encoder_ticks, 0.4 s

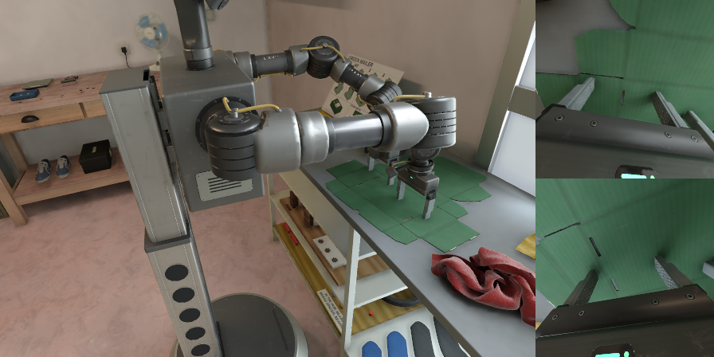R joints 89 8 -111 67 -70 7 -35, 599 -117 15, 1 0 -100, -10 100 0, 100. L joints 95 -2 -128 64 -57 20 -15, 608 75 15, 0 0 -100, 9 -100 0, 101. Torso joints 726. Base. Camera -10 -798 654, 20 83 -53, 96 -28 -7
3060,2138,790,2814,1249,2123,1652,100,3126,2027,594,2772,1400,2279,1877,101,726,0,0,2048

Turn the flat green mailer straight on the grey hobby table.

3068,2185,786,2989,1265,2075,1830,100,3137,2056,609,2885,1410,2221,1884,101,727,0,0,2048
